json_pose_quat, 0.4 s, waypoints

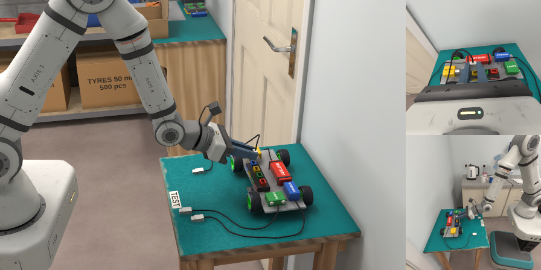R 612 183 105, 88 20 -43, 21 -98 -2, 15. Camera 527 -893 784, -3 86 -50, 100 3 -1
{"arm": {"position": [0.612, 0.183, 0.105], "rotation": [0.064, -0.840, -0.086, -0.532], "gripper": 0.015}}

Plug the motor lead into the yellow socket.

{"arm": {"position": [0.618, 0.184, 0.092], "rotation": [0.063, -0.838, -0.084, -0.535], "gripper": 0.000}}
